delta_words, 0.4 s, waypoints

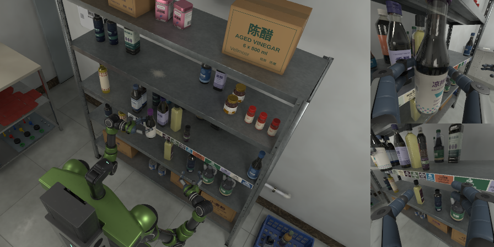R 151 1465 924, 3 9 100, 100 0 -3, 75, tips 0 -47 146, 12 45 147, -12 45 146. L -114 1365 1201, 97 0 22, 22 0 -97, 55, tips 0 35 144, 12 -38 146, -12 -38 146. Base. Camera 2442, 6 74 67, 100 -8 0

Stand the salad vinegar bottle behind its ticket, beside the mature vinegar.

R right 0 open 1i500500500m500500500 L right 1 up 1 tipaway 0 close 15t500462485i500534490m500534490 B507378500
